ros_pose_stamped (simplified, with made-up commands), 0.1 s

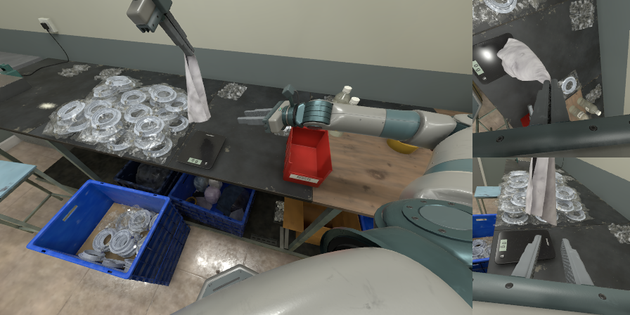R 608 -255 1113, 75 53 -40, 58 -82 0, 38. L 736 -110 1319, 23 -48 -85, 58 -63 51, 2. Camera 128 -31 1506, 60 -23 -77, -37 -93 0
right_pose: {position: {x: 0.6083, y: -0.2548, z: 1.1130}, orientation: {x: -0.799, y: -0.253, z: -0.520, w: 0.164}}
right_gripper: {position: 0.0379}
left_pose: {position: {x: 0.7356, y: -0.1099, z: 1.3191}, orientation: {x: 0.903, y: 0.330, z: 0.025, w: 0.274}}
left_gripper: {position: 0.0016}

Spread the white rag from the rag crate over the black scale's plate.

right_pose: {position: {x: 0.6082, y: -0.2548, z: 1.1130}, orientation: {x: -0.799, y: -0.253, z: -0.520, w: 0.164}}
left_pose: {position: {x: 0.7356, y: -0.1098, z: 1.3192}, orientation: {x: 0.903, y: 0.331, z: 0.025, w: 0.274}}
left_gripper: {position: 0.0000}
